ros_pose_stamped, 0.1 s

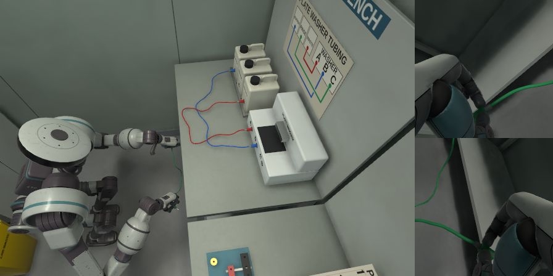R 593 -92 390, 22 -23 -95, 72 70 -1, 0, tips 26 43 133, 27 71 135, 9 56 79. L 626 339 431, 0 31 -95, -100 0 0, 0, tips 25 -43 133, 27 -71 135, 9 -56 79. Base. Camera 721 -618 1894, 10 55 -83, 98 -18 -1
right_pose: {position: {x: 0.5930, y: -0.0923, z: 0.3904}, orientation: {x: 0.384, y: 0.909, z: -0.065, w: 0.147}}
right_gripper: {position: 0.0003}
right_thumb: {thumb_x: 0.0261, thumb_y: 0.0427, thumb_z: 0.1332}
right_index: {index_x: 0.0270, index_y: 0.0714, index_z: 0.1354}
right_middle: {middle_x: 0.0089, middle_y: 0.0556, middle_z: 0.0785}
left_pose: {position: {x: 0.6255, y: 0.3394, z: 0.4310}, orientation: {x: -0.697, y: 0.699, z: 0.111, w: 0.114}}
left_gripper: {position: 0.0005}
left_thumb: {thumb_x: 0.0250, thumb_y: -0.0426, thumb_z: 0.1333}
left_index: {index_x: 0.0272, index_y: -0.0714, index_z: 0.1351}
left_middle: {middle_x: 0.0090, middle_y: -0.0556, middle_z: 0.0786}
base: {forward: 0.0000, left: 0.0000, turn_left: 0.000}

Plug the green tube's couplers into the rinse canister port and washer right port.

right_pose: {position: {x: 0.5930, y: -0.0923, z: 0.3905}, orientation: {x: 0.384, y: 0.909, z: -0.065, w: 0.147}}
right_gripper: {position: 0.0000}
right_thumb: {thumb_x: 0.0259, thumb_y: 0.0496, thumb_z: 0.1303}
right_index: {index_x: 0.0279, index_y: 0.0643, index_z: 0.1316}
right_middle: {middle_x: 0.0088, middle_y: 0.0555, middle_z: 0.0786}
left_pose: {position: {x: 0.6255, y: 0.3394, z: 0.4300}, orientation: {x: -0.697, y: 0.699, z: 0.111, w: 0.114}}
left_gripper: {position: 0.0000}
left_thumb: {thumb_x: 0.0261, thumb_y: -0.0495, thumb_z: 0.1307}
left_index: {index_x: 0.0287, index_y: -0.0636, index_z: 0.1305}
left_middle: {middle_x: 0.0090, middle_y: -0.0556, middle_z: 0.0787}
base: {forward: 0.0001, left: 0.0000, turn_left: 0.000}
